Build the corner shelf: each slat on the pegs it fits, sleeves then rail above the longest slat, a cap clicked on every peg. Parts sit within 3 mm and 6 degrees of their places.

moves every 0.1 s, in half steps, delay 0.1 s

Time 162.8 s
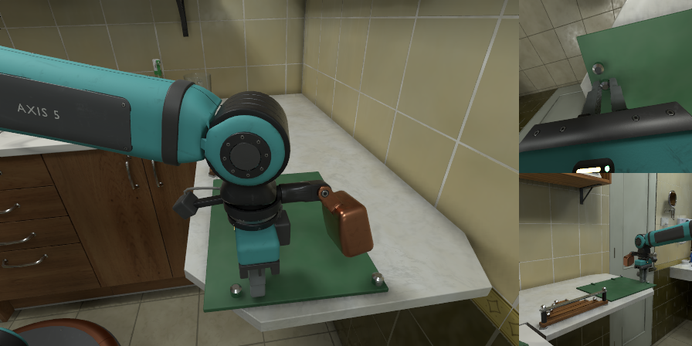C529 R497586318500600500487500599016

R485436576
R481454609
R477474627
R478490634
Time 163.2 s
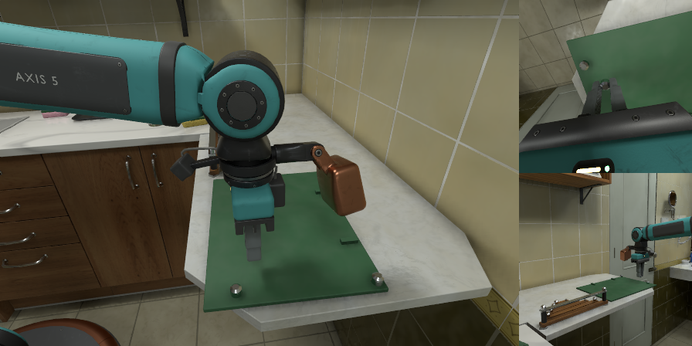C529 R495577330500600500487500599016

R476496635
R476498638
R476498638
R476498638
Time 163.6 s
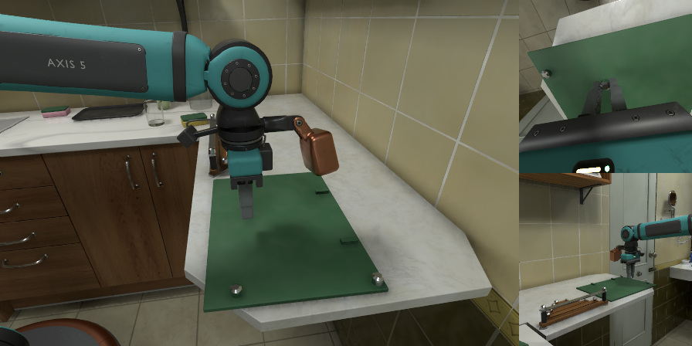C529 R492577353500600500487501599016

R476498638
R476498638
R476498638
R476498638
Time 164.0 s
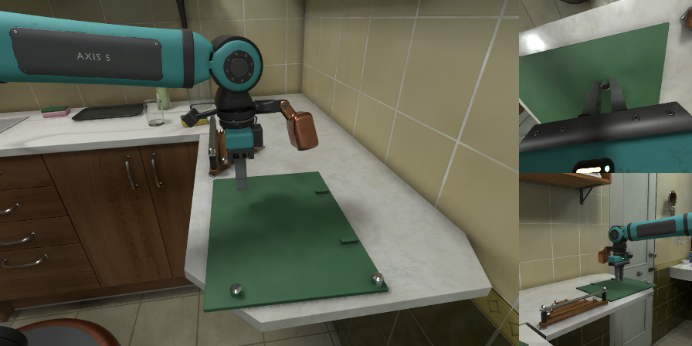C529 R488577375500600500487501599016

R476500638
R476500638
R477500637
R477498637
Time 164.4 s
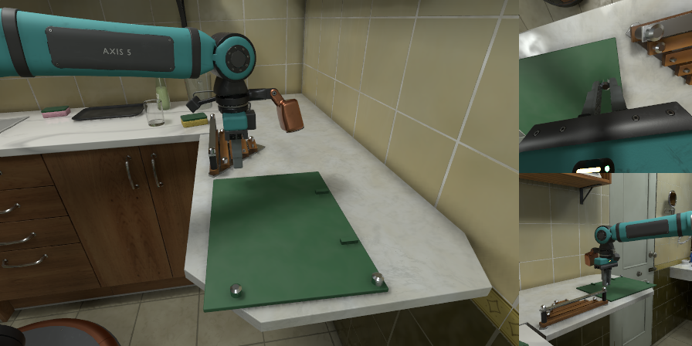C529 R485577398500600500487500599016

R478498634
R479500618
R482498596
R490498560
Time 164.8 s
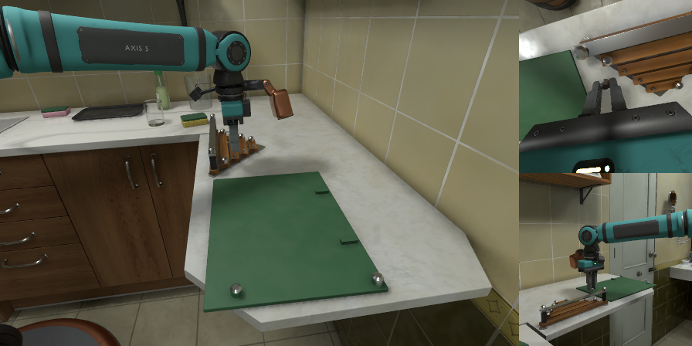C529 R481577421500600500487500599016

R494498529
hold
hold
hold
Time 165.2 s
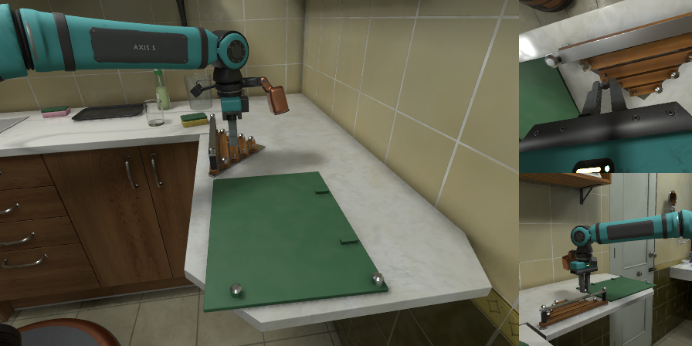C529 R481577425500600500487500599016

hold
hold
R500498497
hold
R500498497
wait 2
R498520497
R498542497
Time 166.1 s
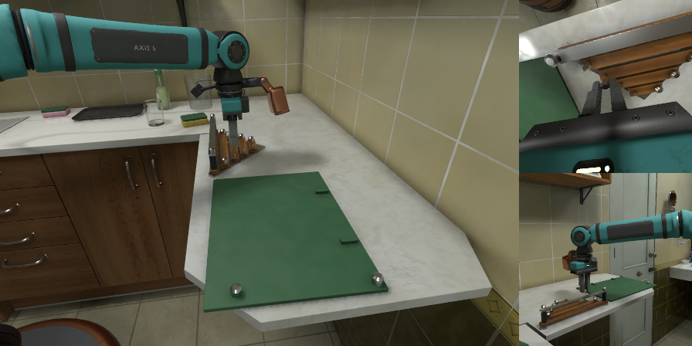C529 R481578425500600500487500599016

R498548497
R499540498
R499530498
R499526498
